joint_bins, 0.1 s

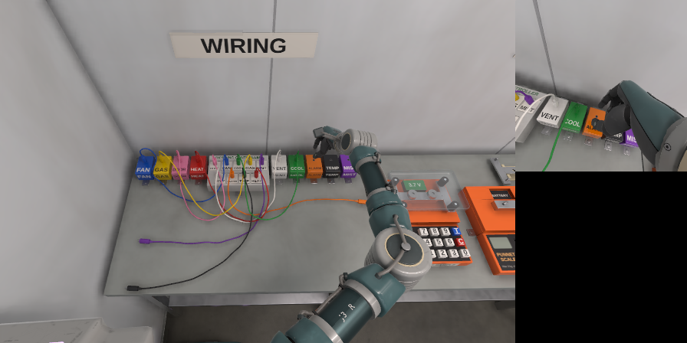R joints 84 56 -94 58 106 -41 8, 699 -388 130, 4 32 -95, 99 -13 0, 13, tips 16 27 125, 15 67 126, 7 44 74, -10 40 66, -22 39 59. Torso joints 687. Base. Camera 114 -176 910, 54 -2 -84, -2 -100 1

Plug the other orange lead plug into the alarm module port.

135 131 121 139 108 126 142 34 128 128 128 128 128 128 128 128 128 128 128 128 128 128 128 128 128 128 128
